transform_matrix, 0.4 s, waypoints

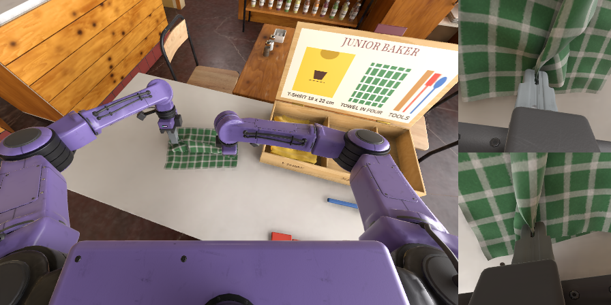R 475 -1 30, 21 0 -98, 98 0 21, 2. L 526 224 28, -24 0 -97, -97 0 24, 3. Base. Head 0 60. Camera 116 0 639, 50 0 -87, 0 -100 0
right matrix: 0.001 0.978 0.208 0.475 1.000 -0.001 0.000 -0.001 0.000 0.208 -0.978 0.030; gripper: 0.002
left matrix: 0.005 -0.970 -0.242 0.526 -1.000 -0.004 -0.004 0.224 0.003 0.242 -0.970 0.028; gripper: 0.003
base: 0.000 0.000 0.000
head: -0.001 1.052

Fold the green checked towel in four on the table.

right matrix: 0.002 0.978 0.208 0.469 1.000 -0.002 -0.001 -0.001 0.000 0.208 -0.978 0.028
left matrix: 0.004 -0.979 -0.205 0.519 -1.000 -0.004 -0.004 0.225 0.003 0.205 -0.979 0.027; gripper: 0.005
head: -0.001 1.049
